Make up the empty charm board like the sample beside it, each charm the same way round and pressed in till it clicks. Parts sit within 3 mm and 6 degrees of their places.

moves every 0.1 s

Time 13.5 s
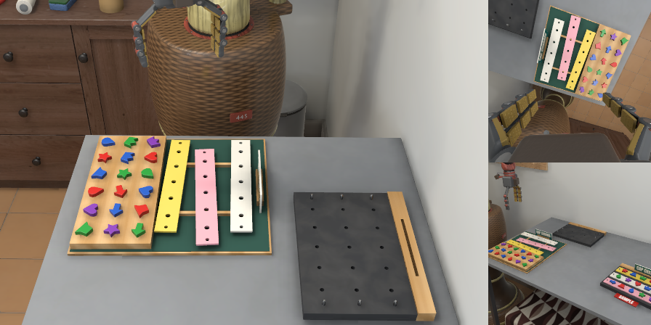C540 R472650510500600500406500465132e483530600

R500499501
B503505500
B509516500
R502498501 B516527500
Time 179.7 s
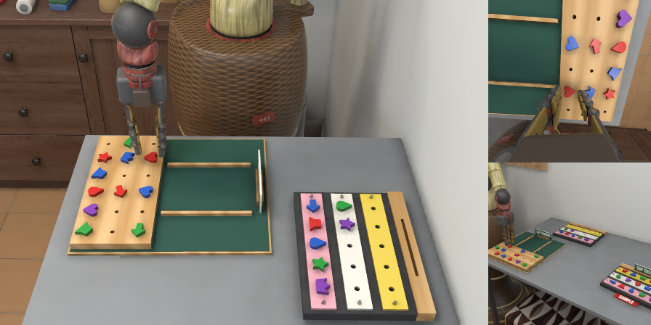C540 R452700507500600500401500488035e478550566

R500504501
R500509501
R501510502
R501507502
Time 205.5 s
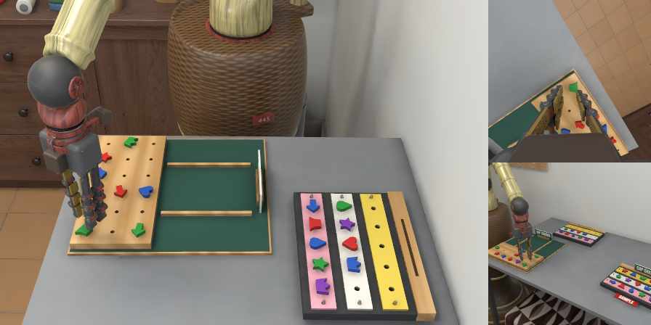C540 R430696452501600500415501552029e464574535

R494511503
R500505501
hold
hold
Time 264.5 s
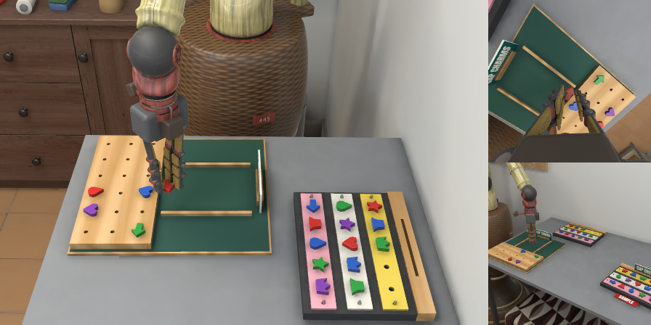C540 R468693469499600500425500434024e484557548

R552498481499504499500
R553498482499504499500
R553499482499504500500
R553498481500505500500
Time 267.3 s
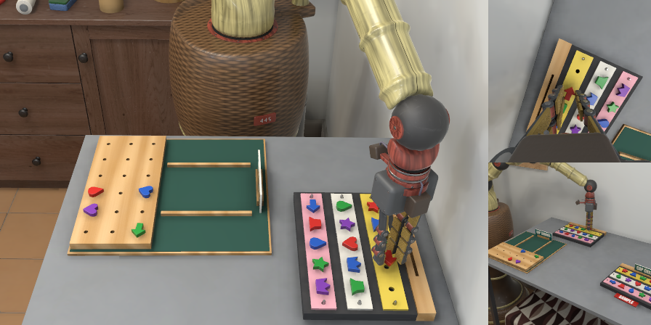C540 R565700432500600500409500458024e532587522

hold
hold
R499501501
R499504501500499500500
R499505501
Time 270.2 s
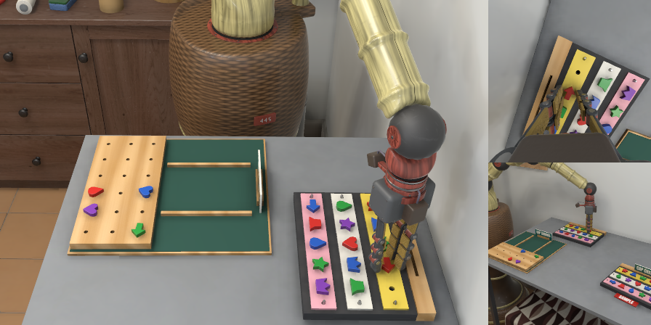C540 R565705432500600499410500457033e532589522

hold
hold
hold
R499496500
R499492500
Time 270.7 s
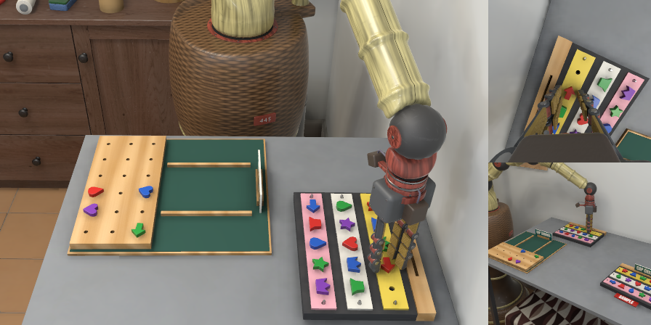C540 R565704432500600500410500457035e533589521

R498486501
R496480502
R484478505500502500500
R465481509500504500500
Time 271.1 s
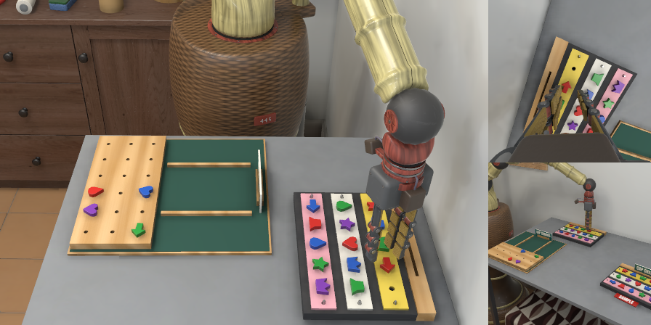C540 R561697433500600499409499459035e531584524

R450488512501504500500
R444494514501504499500
R443497514500505500500
R444498515500505500500
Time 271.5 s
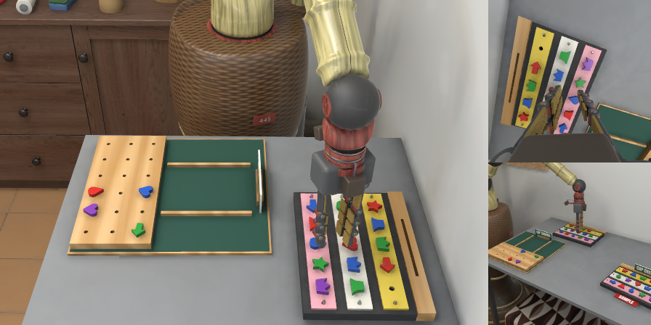C540 R541695438500600500407500464035e519575528

R445498515500504500500
R444498515501504501500
R444498515500504501500
R444499515500504501500
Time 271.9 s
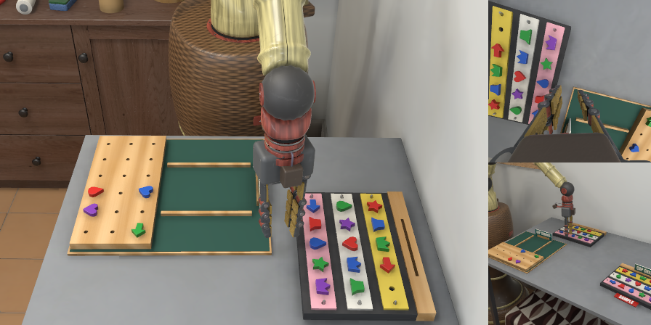C540 R515695444501600499405500470035e508569532

R444498515500505501500
R444498515501505501500
R445498515500504500500
R445498515500504500500
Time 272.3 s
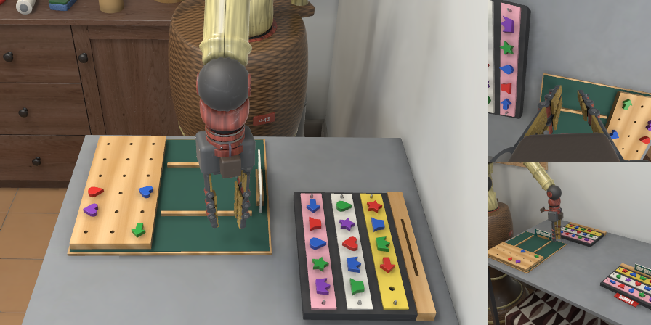C540 R491695450501600499403501477035e496565535

R445498515500504501500
R445498515500504501500
R446499515500505501500
R446499515501505501500
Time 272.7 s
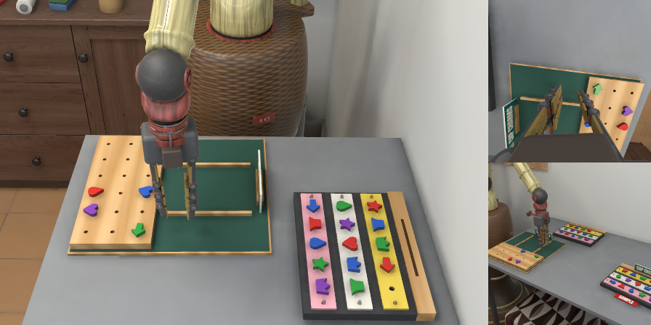C540 R468695456501600499401501483035e485564538

R445498515501504501500
R445498515500504501500
R445498516500505501500
R446498516500505501500
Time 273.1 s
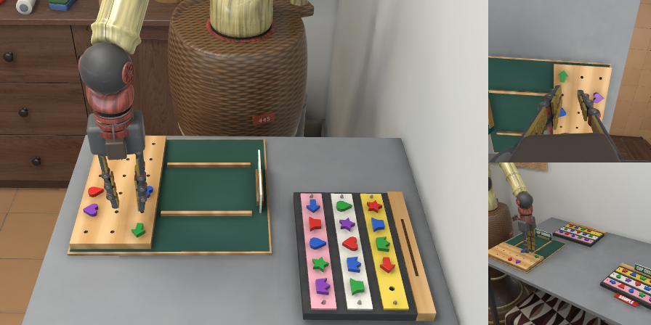C540 R445695462500600500401500490035e474564541

R449499514500504501500
R455501513500504501500
R467506510
R482511506
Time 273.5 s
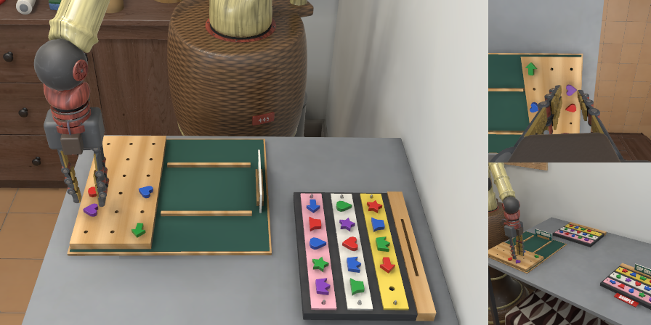C540 R428697465500600500400500494035e465567542

R494512503
hold
hold
hold
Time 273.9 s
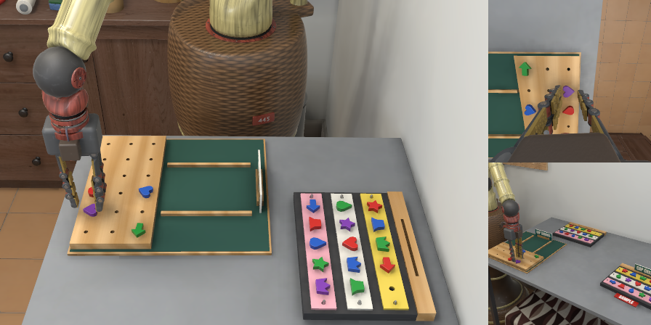C540 R427700466500600500400500494035e464568541

hold
hold
hold
R502499501
hold
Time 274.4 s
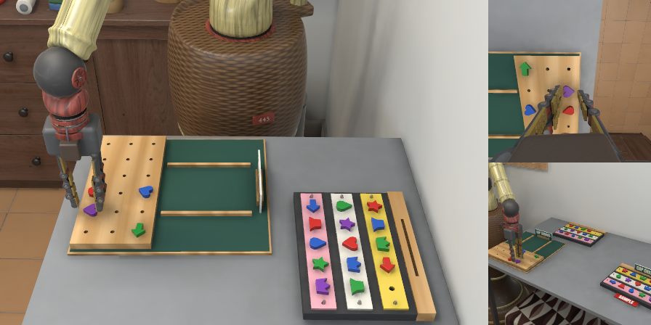C540 R427700466500600500400500494035e464568541

R502498502
hold
hold
R501503501
R500508501
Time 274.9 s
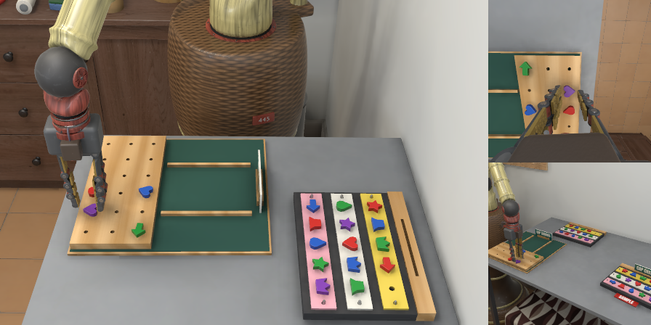C540 R427701466500600500400500494035e464569541

R501510501
R500507501
R501503501
hold
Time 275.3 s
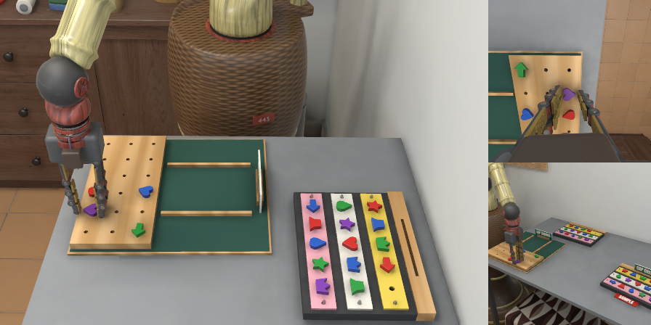C540 R427705466500600500400500494035e463571540

hold
hold
R500498501500500500483
hold
hold
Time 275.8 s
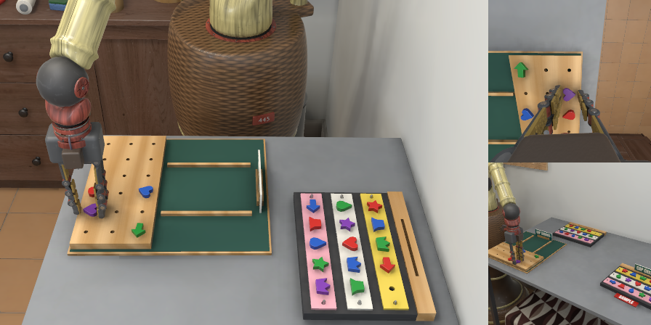C540 R427705466500600500400500494035e463571540

R501498502
hold
hold
hold
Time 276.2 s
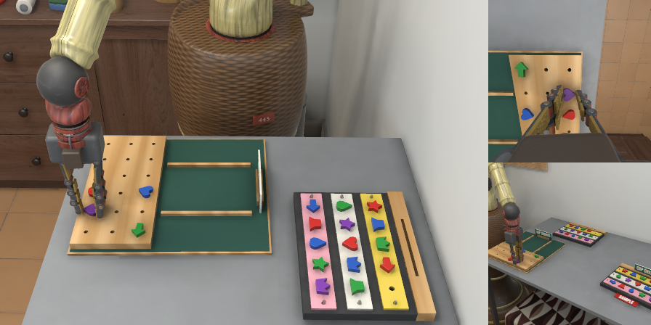C540 R427705466500600500400500494028e463571540

hold
hold
hold
hold
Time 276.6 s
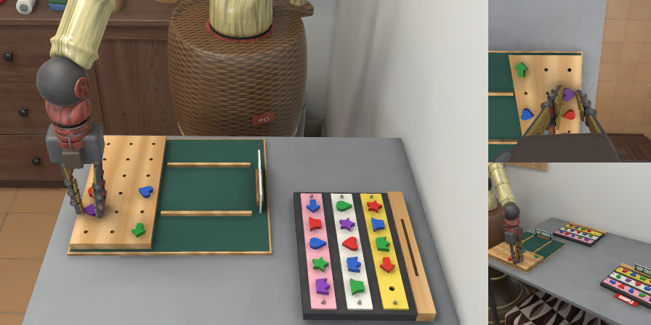C540 R427705466500600500400500494027e463571540

R501496501
R501493501
R501484501
R504475500
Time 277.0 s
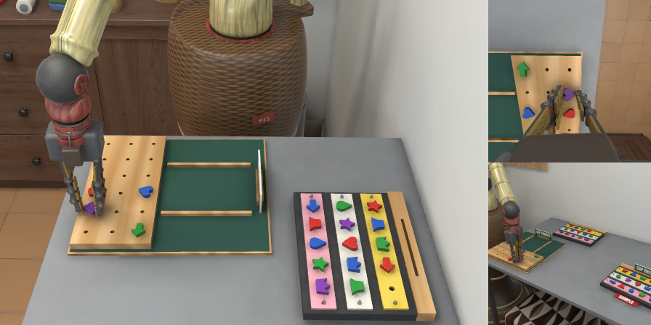C540 R427702466500600500400500494027e464569541

R518470495
R534472490
R546482485500501500500
R551492483
